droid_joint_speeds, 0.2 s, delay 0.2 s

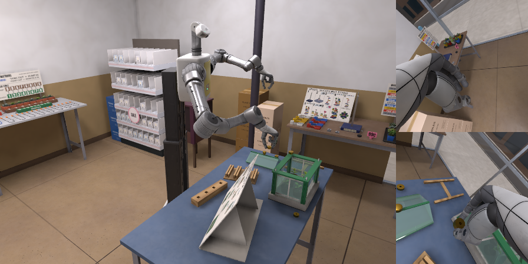R joints 24 61 -56 127 18 -65 66, 536 -252 188, 0 0 -100, 99 14 0, 10, tips 16 32 134, 17 68 135, 7 49 68, -11 47 60. L joints 5 94 -14 133 53 -62 67, 522 457 385, 0 0 -100, -98 -19 0, 18, tips 16 -34 134, 26 -68 135, 7 -68 135, -11 -44 71. Torso joints 900. Base. Camera 441 -1721 851, -21 91 -37, 98 21 -2

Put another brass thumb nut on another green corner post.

[-0.11, 0.17, 0.41, -0.14, 0.22, -0.41, 0.55, 1.00, 0.000, 0.000, 0.000, 0.000, 0.000, 0.000, 0.000, 0.000, 0.000, 0.000, 0.000, 0.000, 0.00, 0.00, 0.00, 0.00, 0.00, 0.00, 0.00, 0.83, 0.000, 0.000, 0.000, 0.000, 0.000, 0.000, 0.000, 0.000, 0.000, 0.000, 0.000, 0.000, 0.000, 0.000, 0.000, 0.00]
